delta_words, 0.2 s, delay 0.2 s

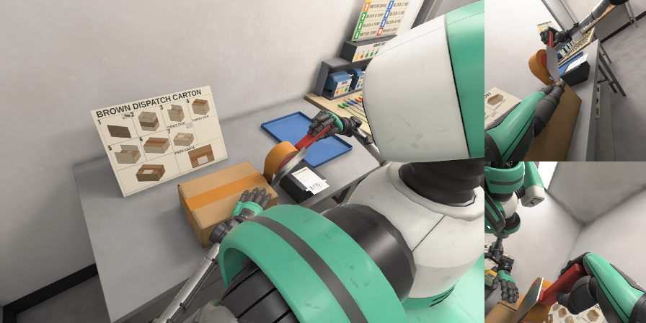R 270 467 677, -82 33 -47, -30 -94 -15, 17, tips 12 27 124, 24 57 124, 6 60 125, -10 43 56, -22 42 51. L 79 634 430, 12 94 31, -40 33 -86, 30, tips 56 -104 74, 27 -143 97, 4 -154 102, -18 -145 97, -40 -123 85. Base. Camera 692, 5 66 75, 100 -7 0

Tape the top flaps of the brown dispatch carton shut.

R left 23 up 21 near 12 tipaway 1 cw 2 tipright 6 close 15t511532488i497489496m499489494r500499500l500500500 L left 2 down 8 near 3 tipnear 2 tipleft 1 close 15t500500500i501504505m501512512r500500499l500500501 B500500500
